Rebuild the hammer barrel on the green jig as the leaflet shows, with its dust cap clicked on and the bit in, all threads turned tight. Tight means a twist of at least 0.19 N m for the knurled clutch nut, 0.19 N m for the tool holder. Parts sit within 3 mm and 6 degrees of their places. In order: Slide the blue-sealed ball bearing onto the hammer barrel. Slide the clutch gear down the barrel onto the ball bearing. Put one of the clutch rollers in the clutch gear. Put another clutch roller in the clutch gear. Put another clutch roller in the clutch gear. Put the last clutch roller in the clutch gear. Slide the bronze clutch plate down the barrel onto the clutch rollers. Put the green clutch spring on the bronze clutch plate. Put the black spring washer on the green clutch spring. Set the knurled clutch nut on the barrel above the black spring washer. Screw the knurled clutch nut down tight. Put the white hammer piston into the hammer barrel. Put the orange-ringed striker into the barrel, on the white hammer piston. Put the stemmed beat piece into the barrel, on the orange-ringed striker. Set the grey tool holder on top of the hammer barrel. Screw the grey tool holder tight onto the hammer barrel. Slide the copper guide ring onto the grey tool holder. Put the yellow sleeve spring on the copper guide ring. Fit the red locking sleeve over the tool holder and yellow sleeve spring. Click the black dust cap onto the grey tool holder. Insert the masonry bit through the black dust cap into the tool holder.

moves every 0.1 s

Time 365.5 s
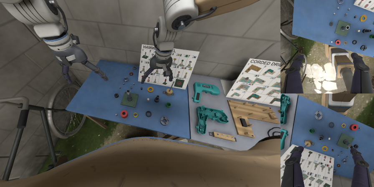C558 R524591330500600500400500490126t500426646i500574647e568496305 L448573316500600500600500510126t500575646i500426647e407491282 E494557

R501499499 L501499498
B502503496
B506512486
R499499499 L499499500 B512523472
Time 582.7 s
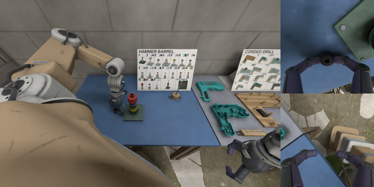C548 R586608263500600500441500419046t500468630i500531631e612514223 L463632333485597481578500438028t500522629i500478629e430534349 E543548

Lt500485493i500523488
hold
L500498498t500485493
L500489498
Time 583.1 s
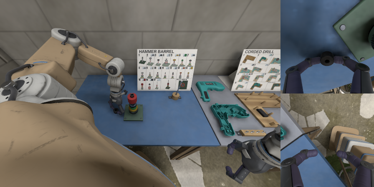C548 R586608263500600500441500419046t500468630i500531631e612514223 L463632333485597481578500438028t500522629i500478629e430534349 E543548

L500477499
L500461499
L500449499
L501441498e493470493
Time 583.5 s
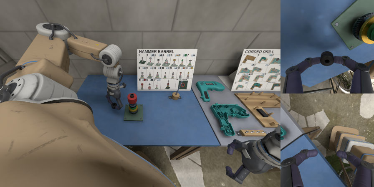C548 R586608263500600500441500419046t500468630i500531631e612514223 L463615333486597482578500438027t500522629i500478629e425529347 E543548

L503438498499498501500e498457491
L508436498499492501500e501454489
L515440498499485501500e505456488
L530450496499472501500e514463492
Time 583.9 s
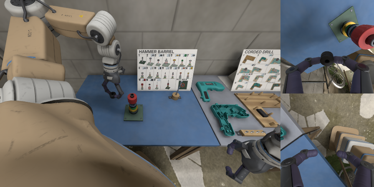C548 R587608263500600500441500419046t500468630i500531631e612514223 L468590333489597480587500451027t500522629i500478629e423512342 E543548

L543464495499461501500e521475498
L549481495499456500500e523487503
L547493495499457500500e520495505
L537500495499465499500e515500505
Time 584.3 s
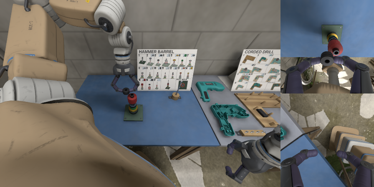C548 R586609263500600500441500419046t500468630i500531631e612514223 L487584331501597476600501509027t500522629i500478629e431505342 E543548

L524501496500477499500
L512500497500488499500
hold
hold
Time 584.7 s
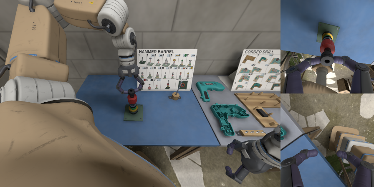C548 R586609263500600500441500419046t500468630i500531631e612514223 L492584330506597476597500525027t500522629i500478629e434505343 E543548

hold
hold
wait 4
L501499499
L502500500
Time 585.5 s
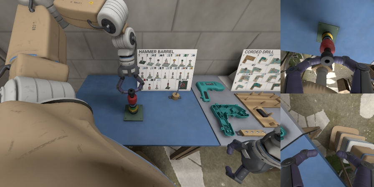C548 R586609263500600500441500419046t500468630i500531631e612514223 L492585330506597476597500525027t500522630i500478630e434506343 E543548

L501502499
L500505498
L500505498
L500504499
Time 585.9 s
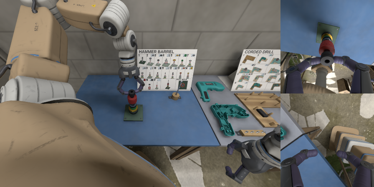C548 R586609263500600500441500419046t500468630i500531631e612514223 L492587330506597476597500525027t500522630i500478630e434506344 E543548

L500502499
L500502498
L500502498
L500501498
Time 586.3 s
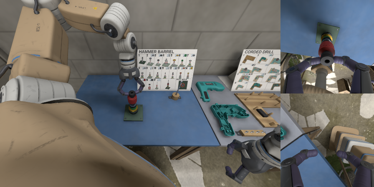C548 R586609263500600500441500419046t500468630i500531631e612514223 L492588331506597476597500525027t500522630i500478630e435507344 E543548

L500500498
hold
hold
hold
L500502499
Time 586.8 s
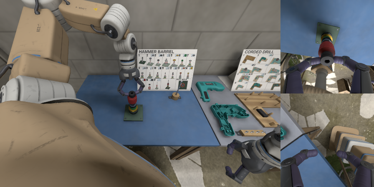C548 R586609263500600500441500419046t500468630i500531631e612514223 L492589330506597476597500525027t500522630i500478630e435507345 E543548

L499505499
L499505499
L500504498501500500500
L500504498
